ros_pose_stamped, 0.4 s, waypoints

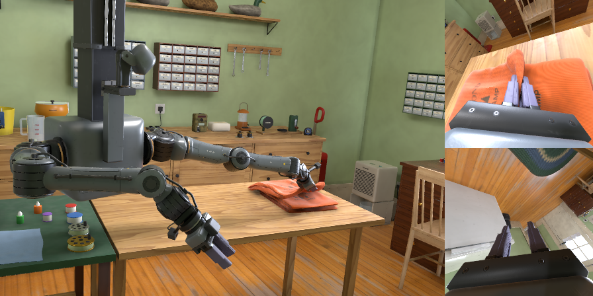R 671 14 178, 43 57 -70, -55 78 30, 37. L 215 1067 82, -11 83 -55, 79 -26 -55, 10. Base. Camera 1425 -764 692, -70 68 -20, 69 72 7
right_pose: {position: {x: 0.6708, y: 0.0140, z: 0.1778}, orientation: {x: -0.225, y: 0.895, z: 0.241, w: 0.299}}
right_gripper: {position: 0.0365}
left_pose: {position: {x: 0.2154, y: 1.0674, z: 0.0816}, orientation: {x: -0.777, y: -0.413, z: -0.169, w: 0.445}}
left_gripper: {position: 0.0097}
base: {forward: 0.0000, left: 0.0000, turn_left: 0.000}

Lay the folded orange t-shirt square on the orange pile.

right_pose: {position: {x: 0.6713, y: 0.0141, z: 0.1783}, orientation: {x: -0.225, y: 0.895, z: 0.242, w: 0.300}}
left_pose: {position: {x: 0.2376, y: 1.0589, z: 0.0779}, orientation: {x: -0.778, y: -0.410, z: -0.165, w: 0.446}}
left_gripper: {position: 0.0052}
